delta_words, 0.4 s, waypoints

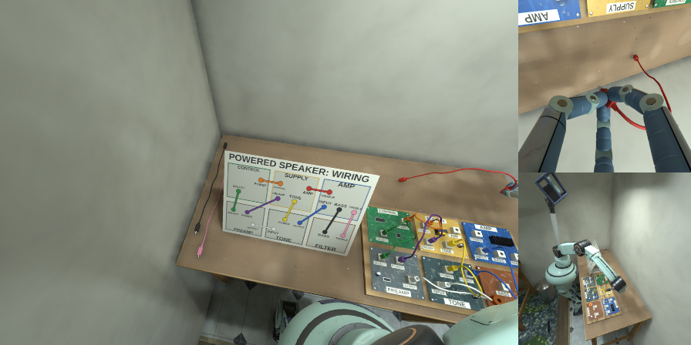R 733 566 295, -32 84 44, -62 -54 57, 4, tips 0 -5 144, 12 5 146, -11 5 146. Base. Camera 754, 0 84 54, 100 0 0

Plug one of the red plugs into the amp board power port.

R left 4 down 46 near 68 tipaway 1 ccw 1 tipleft 7 close 3t500501500i478496487m523496487 B500500500
